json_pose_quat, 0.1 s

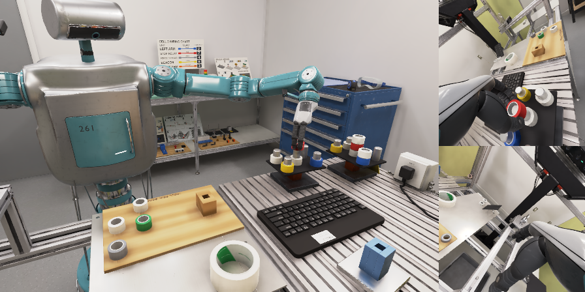R 517 -203 339, 0 0 -100, 100 0 0, 96, tips 15 -12 123, 21 106 124, 4 106 125. L 482 582 147, 0 0 -100, -70 71 0, 33, tips 14 -22 124, 24 -69 126, 6 -70 126. Camera 1064 21 453, -84 39 -38, 43 90 0
{"right": {"position": [0.517, -0.203, 0.339], "rotation": [0.000, -0.707, -0.707, 0.000], "gripper": 0.096, "thumb": [0.015, -0.012, 0.123], "index": [0.021, 0.106, 0.124], "middle": [0.004, 0.106, 0.125]}, "left": {"position": [0.482, 0.582, 0.147], "rotation": [0.000, 0.379, -0.925, -0.001], "gripper": 0.033, "thumb": [0.014, -0.022, 0.124], "index": [0.024, -0.069, 0.126], "middle": [0.006, -0.070, 0.126]}}

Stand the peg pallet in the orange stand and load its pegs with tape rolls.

{"right": {"position": [0.518, -0.203, 0.339]}, "left": {"position": [0.482, 0.582, 0.125], "rotation": [0.000, 0.378, -0.926, 0.000], "gripper": 0.018, "thumb": [0.015, -0.035, 0.121], "index": [0.023, -0.062, 0.124], "middle": [0.006, -0.063, 0.123]}}
